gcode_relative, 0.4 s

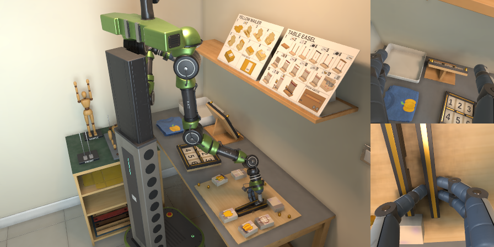R 282 -523 28, 0 0 -100, 25 97 0, 12, tips 0 -15 145, 12 14 147, -12 14 147. L 474 323 581, 82 -18 -55, -14 -98 11, 126, tips 0 75 145, 12 -74 147, -12 -74 147. Base. Camera -790 -1274 1268, 54 67 -50, 77 -64 -3

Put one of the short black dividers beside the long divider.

T1 G91 G1 X-0.6 Y-0.1 Z5.4 A0.0 B0.0 C0.0 S0.0
T1 M100 (thumb) 0.0 3.0 -1.2
T1 M100 (index) 0.0 -3.0 -1.2
T1 M100 (middle) 0.0 -3.5 -1.5
